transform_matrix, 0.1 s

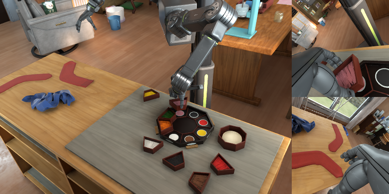R 566 -59 1135, 0 0 -100, 100 0 0, 81, tips 13 -10 103, 18 89 104, 3 90 105, -11 90 102, -24 88 86. L 128 486 943, 0 0 -100, -3 100 0, 52, tips 13 -6 105, 20 -71 105, 5 -71 105, -9 -35 47, -18 -35 43. Base. Camera 312 1418 1681, -3 -80 -59, -99 10 -9
right matrix: 0.000 1.000 -0.003 0.566 1.000 0.000 -0.002 -0.059 -0.002 -0.003 -1.000 1.135; gripper: 0.081; thumb: 0.013 -0.010 0.103; index: 0.018 0.089 0.104; middle: 0.003 0.090 0.105; ring: -0.011 0.090 0.102; little: -0.024 0.088 0.086
left matrix: -0.999 -0.032 -0.002 0.128 -0.032 0.999 0.000 0.486 0.002 0.001 -1.000 0.943; gripper: 0.052; thumb: 0.013 -0.006 0.105; index: 0.020 -0.071 0.105; middle: 0.005 -0.071 0.105; ring: -0.009 -0.035 0.047; little: -0.018 -0.035 0.043
base: 0.000 0.000 0.000

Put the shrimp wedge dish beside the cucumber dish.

right matrix: 0.000 1.000 -0.001 0.565 1.000 0.000 -0.001 -0.060 -0.001 -0.001 -1.000 1.135
left matrix: -0.999 -0.032 0.006 0.128 -0.032 0.999 -0.002 0.486 -0.006 -0.002 -1.000 0.940; gripper: 0.037; thumb: 0.014 -0.023 0.103; index: 0.019 -0.062 0.104; middle: 0.005 -0.062 0.103
